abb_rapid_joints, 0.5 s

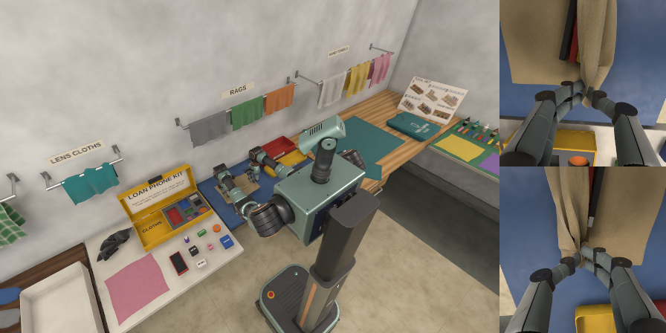R joints 39 -12 54 -3 -90 8, 620 -105 842, 4 10 -99, 100 -1 4, 0, tips 0 -9 146, 12 6 147, -12 7 148. L joints 41 -12 51 -4 -89 7, 623 97 842, 4 -10 -99, -100 1 -4, 0, tips 0 11 146, 12 -4 147, -12 -6 148. Torso joints 763. Base. Camera -324 583 2072, 59 -42 -69, -60 -80 -3
T_ROB_R: MoveAbsJ [39.2,-11.8,53.6,-3.5,-89.8,7.8], vmax, fine, tool0;
T_ROB_R: g_MoveTo 0.0;
T_ROB_R: Set_thumb [0.0,-9.3,146.5];
T_ROB_R: Set_index [11.5,5.5,147.2];
T_ROB_R: Set_middle [-11.5,7.4,148.2];
T_ROB_L: MoveAbsJ [40.7,-12.3,50.8,-3.7,-88.9,6.9], vmax, fine, tool0;
T_ROB_L: g_MoveTo 0.0;
T_ROB_L: Set_thumb [0.0,10.8,146.1];
T_ROB_L: Set_index [11.5,-4.1,147.1];
T_ROB_L: Set_middle [-11.5,-5.6,147.8];
Set_torso [763.5];
Set_base [0.0,0.0,0.0];

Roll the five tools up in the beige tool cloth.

T_ROB_R: MoveAbsJ [32.8,-9.6,65.3,5.0,-98.9,6.7], vmax, fine, tool0;
T_ROB_R: Set_thumb [0.0,10.8,136.6];
T_ROB_R: Set_index [11.5,-8.9,140.6];
T_ROB_R: Set_middle [-11.5,-9.9,140.1];
T_ROB_L: MoveAbsJ [34.0,-10.2,63.2,4.7,-98.2,5.3], vmax, fine, tool0;
T_ROB_L: Set_thumb [0.0,-7.8,137.2];
T_ROB_L: Set_index [11.5,9.5,140.6];
T_ROB_L: Set_middle [-11.5,10.4,139.8];
